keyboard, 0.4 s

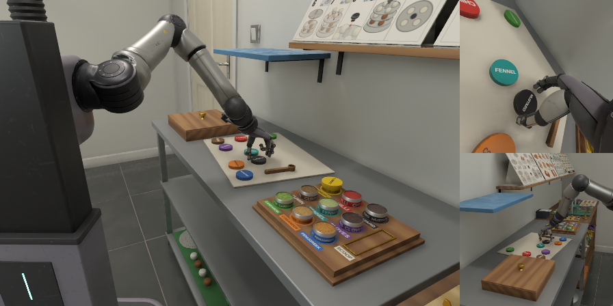R 100 384 916, 0 100 0, 90 0 44, 62, tips 13 2 104, 20 77 105, 5 77 105, -9 34 55. Base. Camera 416, 0 38 92, 100 0 0

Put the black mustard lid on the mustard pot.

> f6
